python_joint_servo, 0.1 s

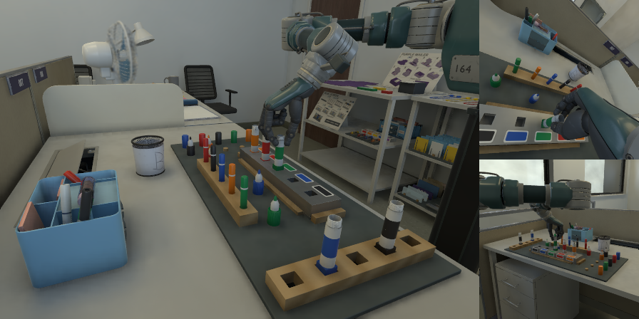R joints 86 48 -97 121 -131 89 -81, 505 -132 114, -5 0 -100, 92 -40 -5, 11, tips 15 35 125, 22 61 124, 4 61 122, -10 40 66, -22 39 59. Torso joints 623. Base. Camera 840 393 304, -38 -85 -36, -92 40 3
arm.servo_j([1.509, 0.829, -1.692, 2.109, -2.287, 1.555, -1.409])
arm.gripper.move(0.011)
arm.move_thumb(0.015, 0.035, 0.125)
arm.move_index(0.022, 0.061, 0.124)
arm.move_middle(0.004, 0.061, 0.122)
arm.move_ring(-0.010, 0.040, 0.066)
arm.move_little(-0.022, 0.039, 0.059)
torso.move(0.623)
base.move(0.000, 0.000, 0.000)

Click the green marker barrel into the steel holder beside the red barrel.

arm.servo_j([1.505, 0.830, -1.695, 2.107, -2.288, 1.550, -1.410])
arm.gripper.move(0.000)
arm.move_thumb(0.015, 0.036, 0.125)
arm.move_index(0.022, 0.060, 0.124)
arm.move_middle(0.004, 0.060, 0.122)
arm.move_little(-0.021, 0.039, 0.060)
